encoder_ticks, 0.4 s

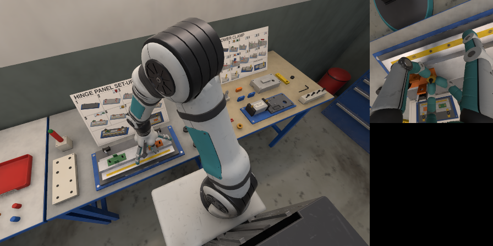R joints -26 21 130 -1 29 9, 412 172 75, 0 -1 -100, 95 31 0, 16, tips 0 -17 133, 94 -30 143, 10 12 132, -9 13 133, -101 -34 139. Torso joints 733. Base. Head -23 55. Camera 7 160 818, 52 -23 -82, -40 -92 0
1751,2291,3530,2039,2374,2150,16,0,-17,133,94,-30,143,10,12,132,-9,13,133,-101,-34,139,733,0,0,2048,1781,2679

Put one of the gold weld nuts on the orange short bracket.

1755,2291,3534,2051,2368,2135,26,0,-22,132,94,-30,143,12,16,132,-13,18,132,-98,-32,141,733,0,0,2048,1781,2679
